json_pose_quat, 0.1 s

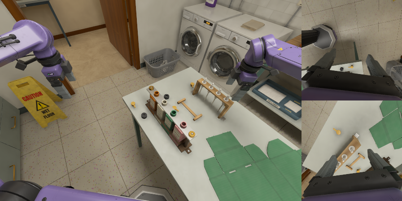R 599 -316 198, 0 0 -100, -100 -1 0, 94. L 465 402 256, 0 0 -100, 95 31 0, 93. Base. Camera 125 10 650, 62 8 -78, 13 -99 0
{"right": {"position": [0.599, -0.316, 0.198], "rotation": [0.001, -0.711, 0.703, 0.001], "gripper": 0.094}, "left": {"position": [0.465, 0.402, 0.256], "rotation": [0.002, -0.586, -0.810, -0.001], "gripper": 0.093}, "base": [0.000, 0.000, 0.000]}

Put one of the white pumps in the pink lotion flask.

{"right": {"position": [0.599, -0.316, 0.189], "gripper": 0.054}}
